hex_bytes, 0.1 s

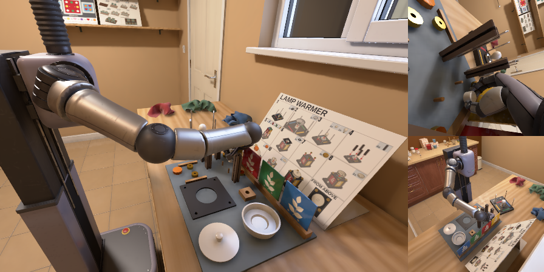R 120 422 618, 18 97 17, -50 -7 87, 17, tips 13 25 104, 21 54 105, 5 54 105, -8 34 51. Base. Camera 458, 1 47 88, 100 -2 0

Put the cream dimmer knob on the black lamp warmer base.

7CB80E6FC800800800FAD800800800800800800800800800800800800800800800
